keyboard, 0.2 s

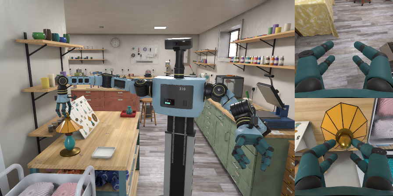R -537 372 1201, 1 100 0, -6 0 -100, 30, tips 18 -23 131, 19 23 131, -19 23 131, -19 -22 131. L 344 330 553, -13 58 -80, -99 0 16, 41, tips 18 29 131, 19 -29 131, -19 -29 131, -19 29 131. Base. Camera 1441, 0 21 98, 100 -1 0

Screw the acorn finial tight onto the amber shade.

R> d4 s7 q26 x1
